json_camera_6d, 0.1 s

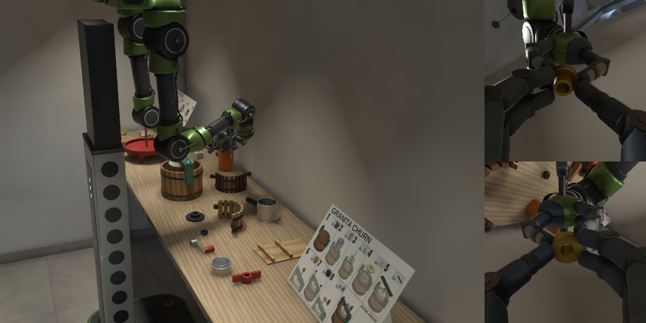R -37 -113 2202, -37 15 91, -61 -79 -12, 20, tips 0 -18 144, 12 19 146, -12 18 146. L -48 -108 2233, 36 -19 -91, 62 78 8, 18, tips 0 17 145, 12 -18 146, -12 -17 146. Base. Camera 1753, 2 -94 -34
{"right": {"position": [-0.037, -0.113, 2.202], "rotation": [-0.700, 0.599, -0.388, -0.608, -0.786, -0.116], "gripper": 0.020, "thumb": [0.000, -0.018, 0.144], "index": [0.012, 0.019, 0.146], "middle": [-0.012, 0.018, 0.146]}, "left": {"position": [-0.048, -0.108, 2.233], "rotation": [-0.697, 0.593, -0.404, 0.618, 0.782, 0.082], "gripper": 0.018, "thumb": [0.000, 0.017, 0.145], "index": [0.012, -0.018, 0.146], "middle": [-0.012, -0.017, 0.146]}, "base": [0.000, 0.000, 0.000]}

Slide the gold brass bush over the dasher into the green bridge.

{"right": {"position": [-0.037, -0.113, 2.202], "rotation": [-0.700, 0.599, -0.388, -0.607, -0.786, -0.117], "gripper": 0.005, "thumb": [0.000, -0.008, 0.140], "index": [0.012, 0.011, 0.143], "middle": [-0.012, 0.009, 0.143]}, "left": {"position": [-0.048, -0.107, 2.232], "rotation": [-0.696, 0.593, -0.403, 0.618, 0.782, 0.082], "gripper": 0.029, "thumb": [0.000, 0.024, 0.145], "index": [0.012, -0.023, 0.146], "middle": [-0.012, -0.022, 0.146]}, "base": [0.000, 0.000, 0.000]}
